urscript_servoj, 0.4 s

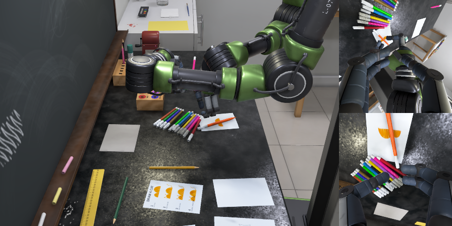R joints -49 -1 91 -42 -103 -76, 374 -11 67, 4 -5 -100, -49 87 -7, 21, tips 0 -19 129, 12 18 130, -12 19 130. L joints 3 9 86 85 -108 109, 441 50 212, -36 -62 -70, 2 -76 65, 22, tips 0 20 145, 12 -19 147, -12 -19 147. Torso joints 705. Base. Camera 326 1044 734, 13 -83 -54, -99 -14 -2
servoj([-0.8485, -0.0088, 1.5868, -0.7384, -1.7979, -1.3270]) # right
rq_move(213) # right
set_thumb([0.000, -0.019, 0.129]) # right
set_index([0.012, 0.018, 0.130]) # right
set_middle([-0.012, 0.019, 0.130]) # right
servoj([0.0455, 0.1502, 1.5047, 1.4749, -1.8895, 1.9086]) # left
rq_move(210) # left
set_thumb([0.000, 0.020, 0.145]) # left
set_index([0.012, -0.019, 0.147]) # left
set_middle([-0.012, -0.019, 0.147]) # left
set_torso([0.705])
set_base([0.000, 0.000, 0.0000])

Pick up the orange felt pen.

servoj([-0.8486, -0.0107, 1.6043, -0.7408, -1.8086, -1.3375]) # right
set_middle([-0.012, 0.018, 0.130]) # right
servoj([0.0450, 0.1507, 1.5189, 1.4795, -1.8897, 1.9238]) # left
set_thumb([0.000, 0.021, 0.145]) # left
set_torso([0.662])
set_base([0.000, 0.000, 0.0001])
